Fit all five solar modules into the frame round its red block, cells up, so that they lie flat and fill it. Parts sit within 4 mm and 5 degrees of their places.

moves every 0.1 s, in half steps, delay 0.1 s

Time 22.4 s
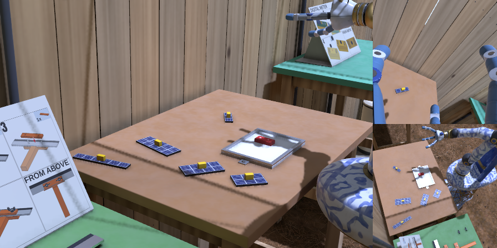C521 R583550611425507566565493575142t500418647i571541647m429541647e631509497

hold
R496504502499500499500t500506500i495497500m505497500
R489512506494498497500t500512500i490494500m510494500
R478524512489496495500t500511500i490494500m510494500
R467534515486494492500t500509499i491495499m509495499
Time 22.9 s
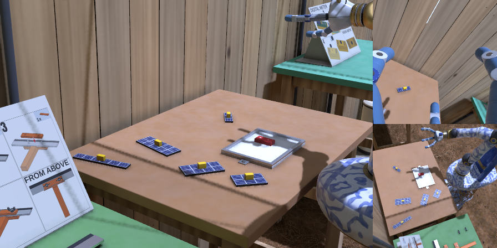C521 R579555613424514563564495577124t500430647i560535647m440535647e631508500

R458542515484494488500t500506500i491495500m509495500
R452546516483494486500t500505500i490495500m510495500
R450548516481494485500t500506500i490494500m510494500
R448550511481494485500t500507500i490494500m510494500
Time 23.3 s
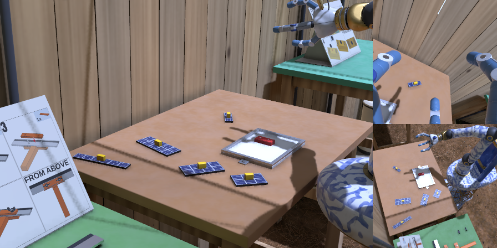C521 R570564616423528558560499580104t500436647i550529647m450529647e630506509

R448550509484496485500t500508500i490494500m510494500
R448550506485496483500t500508500i490494500m510494500
R449550504487496482500t500508500i490494500m510494500
R448550503488496483500t500508500i490494500m510494500
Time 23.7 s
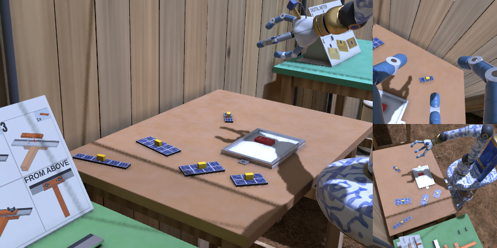C521 R558576617426544551557501582079t500446647i539522647m461522647e627505519

R446548499490496485500t500508500i489494500m511494500
R446548496491496483500t500511500i489494500m511494500
R445548495492496482500t500512500i489494500m511494500
R445546492495496482500t500512500i491494500m509494500
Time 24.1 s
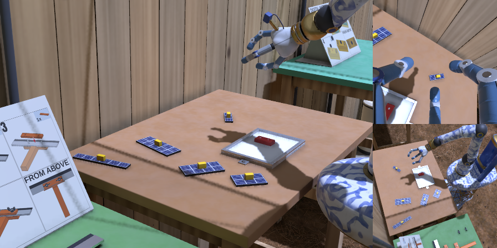C521 R546588617431556545554500584052t500459647i526515647m474515647e622506529

R444546489497496483500t500512500i495497500m505497500
R444546486497496483500t500513500i497498500m503498500
R444546486498498484500t500501499i497498499m503498499
R443544485500498486500t500509497i486492494m514492494
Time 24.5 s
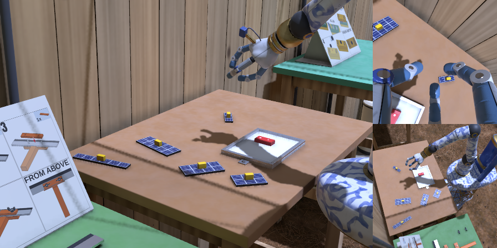C521 R532600613438567542552494585034t500471646i520511646m480511646e616508538

R443542479501496484500t500504500i499500500m501500500
R443540476502496486500t500503501
R444538475504496487500t500500501i505503502m495503502
R445538473505498489500t500501500i503502501m497502501
